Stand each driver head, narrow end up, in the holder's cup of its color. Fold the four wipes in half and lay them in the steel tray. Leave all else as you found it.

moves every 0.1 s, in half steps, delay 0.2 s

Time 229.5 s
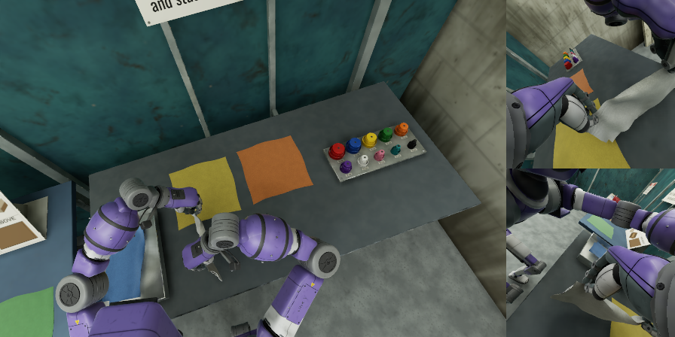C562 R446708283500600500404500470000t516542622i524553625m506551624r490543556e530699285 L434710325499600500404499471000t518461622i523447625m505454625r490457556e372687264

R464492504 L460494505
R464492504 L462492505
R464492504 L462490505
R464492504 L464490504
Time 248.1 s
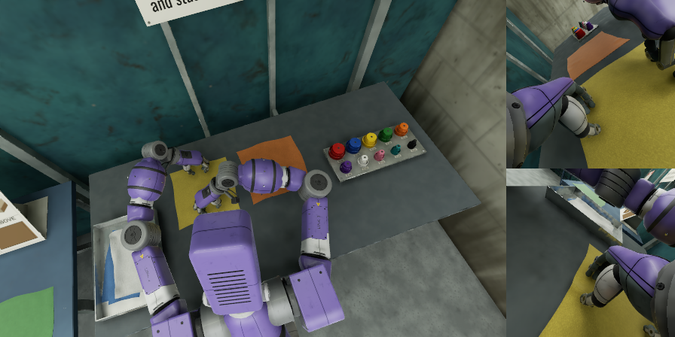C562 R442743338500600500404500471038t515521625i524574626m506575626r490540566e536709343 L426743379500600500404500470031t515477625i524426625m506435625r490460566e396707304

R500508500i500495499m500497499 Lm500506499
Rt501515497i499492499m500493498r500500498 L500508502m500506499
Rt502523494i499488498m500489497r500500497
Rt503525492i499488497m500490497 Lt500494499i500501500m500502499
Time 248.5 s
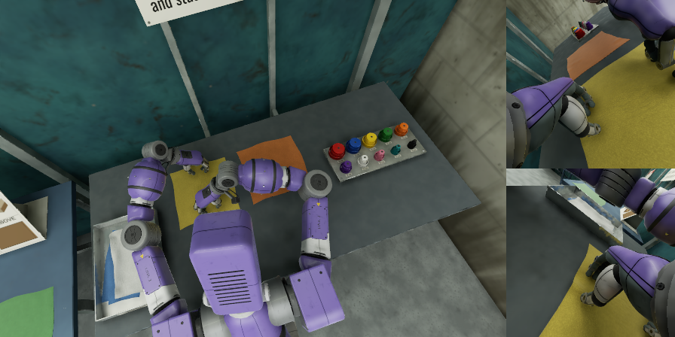C562 R442743338500600500404500471035t514523625i524572625m506574625r490540566e536709343 L426743379500600500404500471030t515477624i524426625m506439625r490460566e396707304

Rt502518494i499489497m500492498r500500497 L498508500t501486497i499506499m500505497r500500498
Rt502509497i499493498m500494499r500500497 Lt502478494i499510499m499509496r500500497
R500504502 Lt502479494i499511498m499509496
R500506502t500503500i500495500m500497500r500500497 L496508500i499511498m499507497r500500497
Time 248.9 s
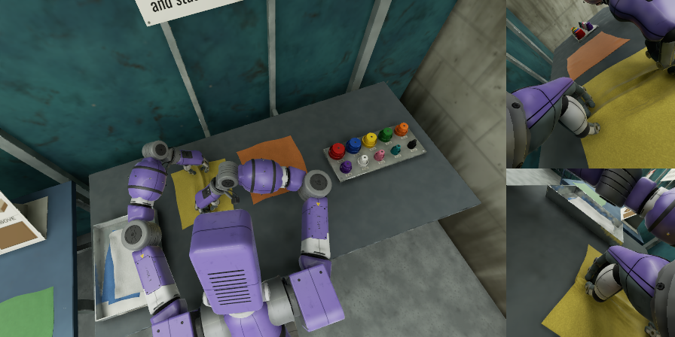C562 R442744338500600500404500471000t517547618i523560623m506562622r490540562e536710343 L427743380500600500404500471019t515469623i523426625m506442624r490460565e396707304

Rt500503500i500494500m500497500 Li499509498m500506498r500500497
R500508502t500504499i499494499r500501497 L496508500t500494498
Rt500506498i499493498m499496499r500501497 Lt500493498i500506499m500507498r500500497
Ri499493498 L496508500i500506499
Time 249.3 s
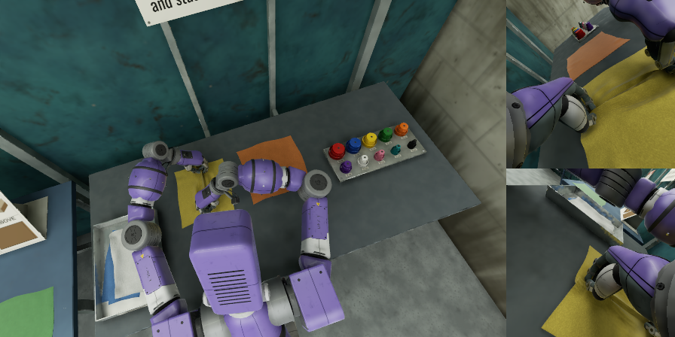C562 R442743338500600500404500471000t517549619i523558624m506558622r490540559e536710343 L427744379500600500404500471000t517456620i523435623m506447622r490460561e396708304

R502508502t501506498i499493498m500497499r500501498 Lt500492497m500508497r500499497
Rt501506498i499492498m500497499 L496510500t499491497i500505499m500509497
Rr500502499 Lr500499498
Rt501507498 Li499505499r500499499
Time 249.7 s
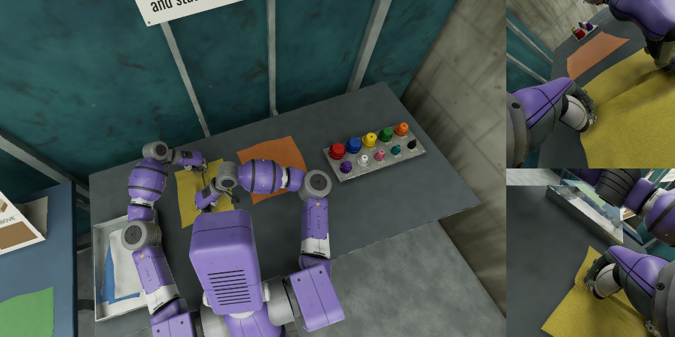C562 R442743338499600500404499471000t516550619i523557624m506556622r490542556e536710343 L427744380500600500404500471000t518455620i523438623m506448623r490459558e396708304

Rt501507497i499491497m500497499 L496508500t499490496i499505499m499510496r500499499
R504508502m500496499 Lt499489496i499506499r500498499
Rt501508496 Lm498510496
Lt498488495
R502508500 Li499506498m498510495
hold
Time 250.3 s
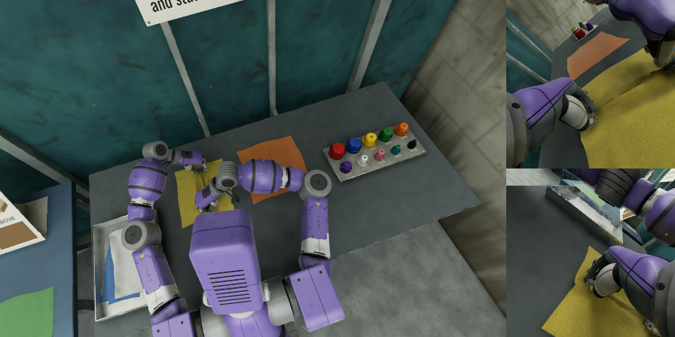C562 R442743338499600500404499471000t516550619i524557624m506555622r490543555e536710343 L427744380500600500404500471000t519455621i523440624m506450624r490457556e396708304

hold
Rm500496499 Lt498487494
hold
Ri498490497
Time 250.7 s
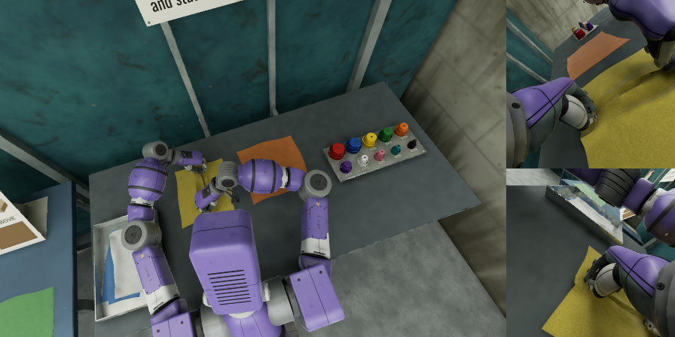C562 R442743338499600500404499471000t516550619i523557624m506555623r490543555e536710343 L427744380500600500404500471000t520455621i523440624m508451624r490457556e396708304

Rm500496498
Lm498510495
Rt501509497
Li499507498
Rt501509496
Rt501510495i498489496m500495498
hold
R502506502
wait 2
R500502500t501509496i498489496
Rt500502499i499493498m499498499r500499502
R500498500t499490502i500501499m500504501r500497506
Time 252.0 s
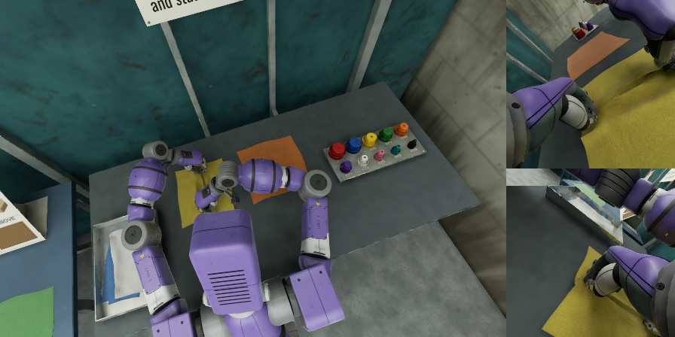C562 R442743338500600500404500471000t516551620i523557625m506554623r490543555e536710343 L427743380500600500404500471000t520456621i523441624m508451624r490457556e396708304

R498496500t499481504i500506500m500508502r500499507
R494496498t499482504i500507501m500508503r500498508
R492498499m500506501
R492500499
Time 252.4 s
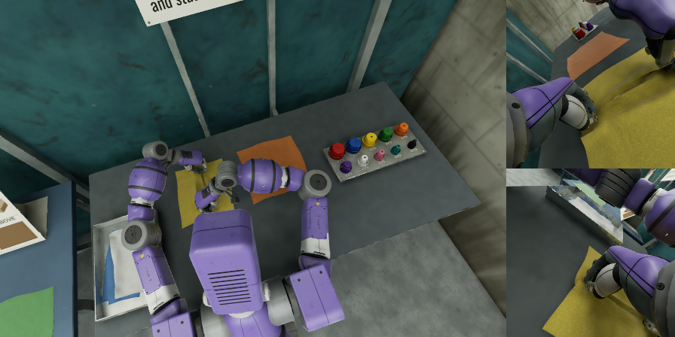C562 R442743338500600500404500471005t515539623i523559624m506560624r490541561e535709343 L427743380500600500404500471000t520456621i523441624m508451624r490457556e396708304

R490500497m500501500
R490500497r500500501
R490500497
R492502499 Lm497510495
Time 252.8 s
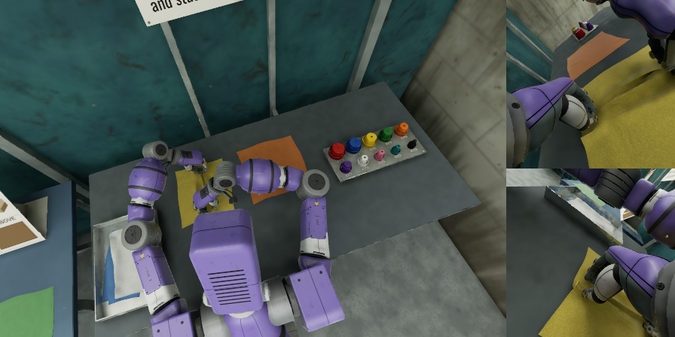C562 R440742338500600500404500471018t515531625i523563626m506564625r490540565e534709343 L427743380500600500404500471000t520456621i523441624m508451624r490457556e396708304

R492502499
hold
hold
R498500500
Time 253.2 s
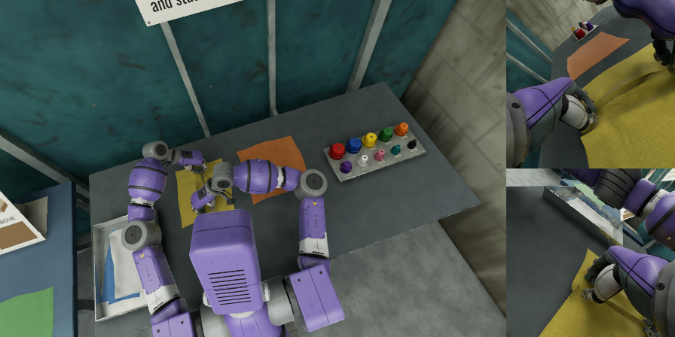C562 R438743337500600500404500471018t515530625i523563626m506564625r490540566e532709343 L427744380500600500404500471000t519455621i523441624m503453624r490457556e396708304

hold
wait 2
R500504500
R500508500
R500510502
